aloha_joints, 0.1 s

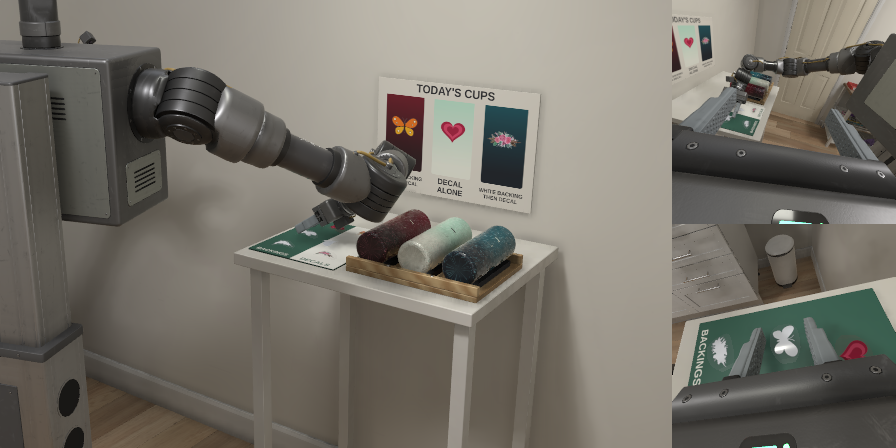R joints 47 45 -43 68 -67 19 -155, 599 -284 21, 23 79 -56, 96 -28 0, 48. L joints 58 39 -34 106 -57 39 -111, 482 95 342, -20 -98 -7, -98 20 2, 110. Torso joints 773. Base. Camera -1192 -873 640, 91 27 -31, 28 -96 1
[1.013, 0.685, -0.594, 1.846, -0.990, 0.680, -1.942, 1.00, 0.824, 0.778, -0.748, 1.194, -1.174, 0.328, -2.708, 0.44, 0.773, 0.000, 0.000, 0.000]

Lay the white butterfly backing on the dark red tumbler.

[1.013, 0.685, -0.593, 1.847, -0.990, 0.680, -1.942, 1.00, 0.818, 0.775, -0.753, 1.183, -1.166, 0.332, -2.720, 0.44, 0.773, 0.000, 0.000, 0.000]
